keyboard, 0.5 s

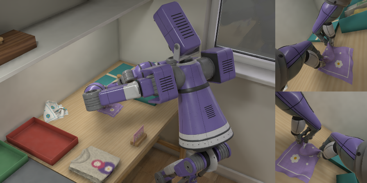R -165 1231 1772, -7 100 0, -85 -6 53, 0, tips 15 39 125, 21 52 126, 5 52 126, -12 47 122. L -218 1236 1707, 4 100 5, 19 4 -98, 0, tips 16 -38 125, 22 -52 126, 5 -51 125, -13 -47 122. Base. Camera 1281, 0 55 83, 100 0 0

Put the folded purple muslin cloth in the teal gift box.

R> d5 f7 s2 L> d4 f5 s2
